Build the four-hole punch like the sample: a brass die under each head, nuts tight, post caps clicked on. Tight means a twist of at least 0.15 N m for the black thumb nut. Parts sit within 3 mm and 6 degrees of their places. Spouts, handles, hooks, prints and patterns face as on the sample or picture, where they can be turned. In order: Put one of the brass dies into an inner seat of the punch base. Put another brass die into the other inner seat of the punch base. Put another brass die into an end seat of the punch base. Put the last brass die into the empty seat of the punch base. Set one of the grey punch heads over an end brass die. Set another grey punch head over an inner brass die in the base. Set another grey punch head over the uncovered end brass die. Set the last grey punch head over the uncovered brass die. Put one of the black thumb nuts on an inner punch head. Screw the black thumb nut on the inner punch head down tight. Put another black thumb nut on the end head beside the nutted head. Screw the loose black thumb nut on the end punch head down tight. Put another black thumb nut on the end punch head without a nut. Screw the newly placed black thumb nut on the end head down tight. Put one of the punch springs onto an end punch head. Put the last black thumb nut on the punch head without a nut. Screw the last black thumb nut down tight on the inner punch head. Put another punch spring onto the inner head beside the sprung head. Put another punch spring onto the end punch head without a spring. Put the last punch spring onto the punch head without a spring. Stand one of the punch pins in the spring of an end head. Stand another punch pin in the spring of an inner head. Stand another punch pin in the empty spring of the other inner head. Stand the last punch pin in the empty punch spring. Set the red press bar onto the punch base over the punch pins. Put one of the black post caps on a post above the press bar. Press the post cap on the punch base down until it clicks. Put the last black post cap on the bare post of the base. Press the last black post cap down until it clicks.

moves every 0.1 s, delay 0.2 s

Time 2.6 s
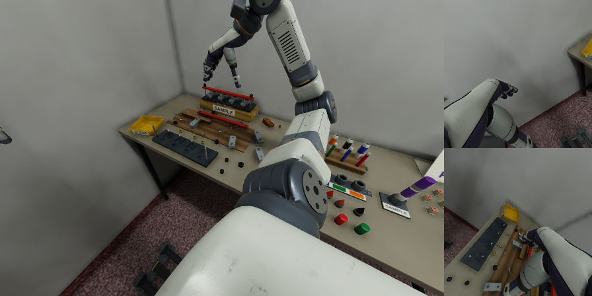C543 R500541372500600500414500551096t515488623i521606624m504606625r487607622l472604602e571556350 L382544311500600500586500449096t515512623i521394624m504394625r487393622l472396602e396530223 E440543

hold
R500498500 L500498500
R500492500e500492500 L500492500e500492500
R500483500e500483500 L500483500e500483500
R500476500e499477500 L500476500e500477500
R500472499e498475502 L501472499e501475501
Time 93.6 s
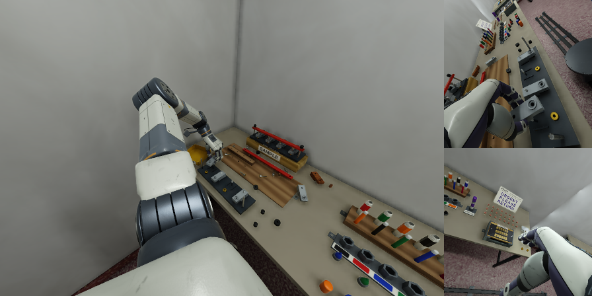C536 R615543141500600500592500539096t515488623i521606624m504606625r487607622l472604602e555559097 L488629402500600501424500565025t515474624i524434626m507434625r490458556l478458551e452536358 E567536

L492503497500509500500
L496503498
L499502499500502501500
hold
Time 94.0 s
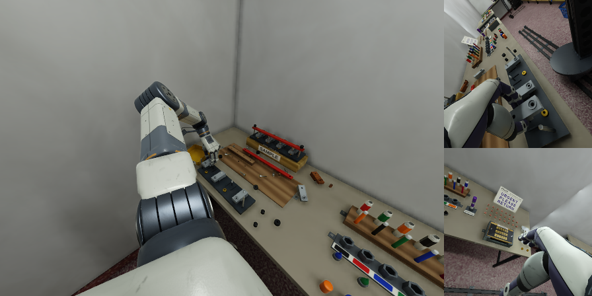C536 R615543141500600500592500539096t515488623i521606624m504606625r487607622l472604602e555559097 L484631400501600500436500577025t515474624i524434626m507434625r490458556l478458551e453538358 E567536

hold
hold
L500499500
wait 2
L501499500
hold
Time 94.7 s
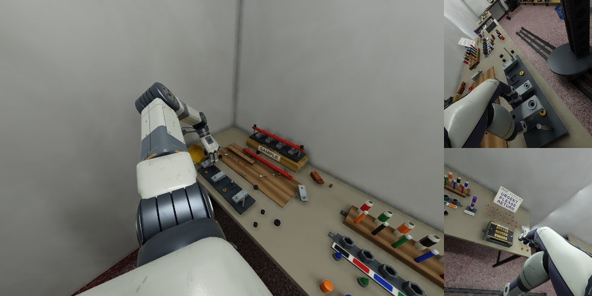C536 R615543141500600500592500539096t515488623i521606624m504606625r487607622l472604602e555559097 L484631400500600500437500577025t515474624i524434626m507434625r490458556l478458551e453538358 E567536

L500499500
hold
L500500500
L501501501
L502503501
L502504501
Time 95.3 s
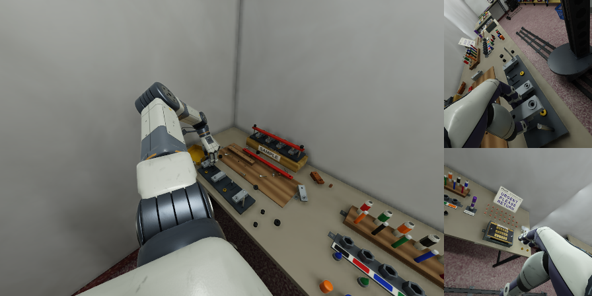C536 R615543141500600500592500539096t515488623i521606624m504606625r487607622l472604602e555559097 L484631400500600500436500577025t515474624i524434626m507434625r490458556l478458551e453539358 E567536

L501505500
L500506500
L500506500
L500506500
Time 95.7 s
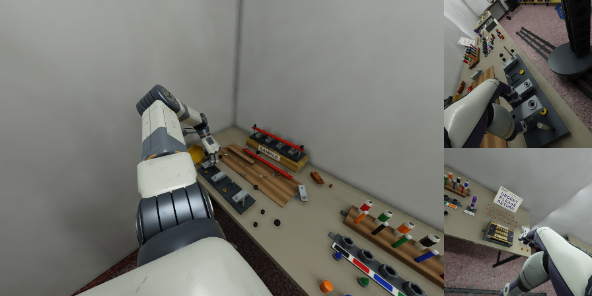C536 R615543141500600500592500539096t515488623i521606624m504606625r487607622l472604602e555559097 L485633401500600500436500577025t515474624i524434626m507434625r490458556l478458551e453541359 E567536

L500505499
L499505499
L499505499
L499506500
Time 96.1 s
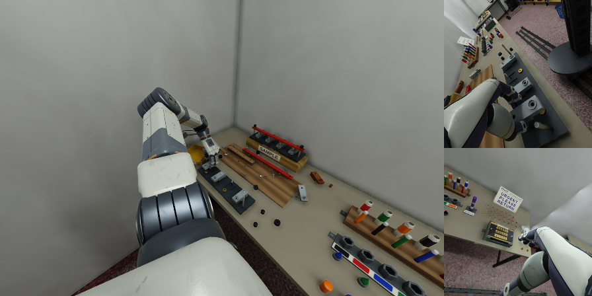C536 R615543141500600500592500539096t515488623i521606624m504606625r487607622l472604602e555559097 L485636400500600500437500577025t515474624i524434626m507434625r490458556l478458551e453542359 E567536

L500506500
L500506500
L500506500
L500506500
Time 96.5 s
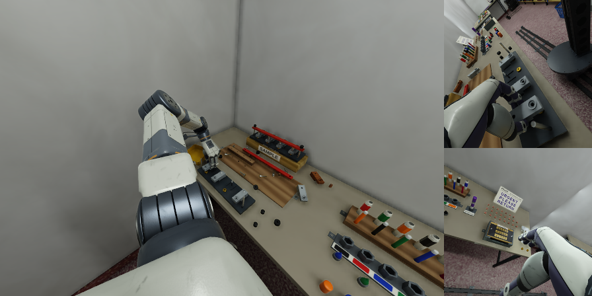C536 R615543141500600500592500539096t515488623i521606624m504606625r487607622l472604602e555559097 L485638400500600500436500577025t515474624i524434626m507434625r490458556l478458551e453544359 E567536

L500506500
L500505500
L500505500
L500506500
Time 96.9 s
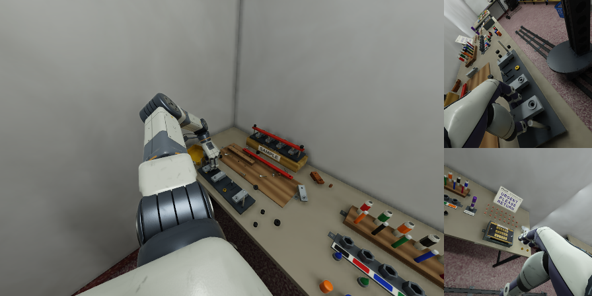C536 R615543141500600500592500539096t515488623i521606624m504606625r487607622l472604602e554559097 L485641401500600500436500577025t515474624i524434626m507434625r490458556l478458551e452547360 E567536

L500506500
hold
hold
Lt501483495i499509497m499508497r500499500
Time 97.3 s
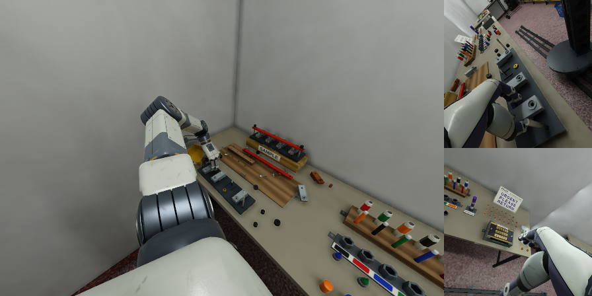C536 R615543141500600500592500539096t515488623i521606624m504606625r487607622l472604602e555559097 L485643401500600500436500577025t515474624i524434626m507434625r490458556l478458551e452549360 E567536

L501501500t500494499i500503499m500503499r500499500
Lt500501500i500499500m500499500r500501500
Lt500503500i500497500m500497500r500501500
Lt500504500i500495500m500495500
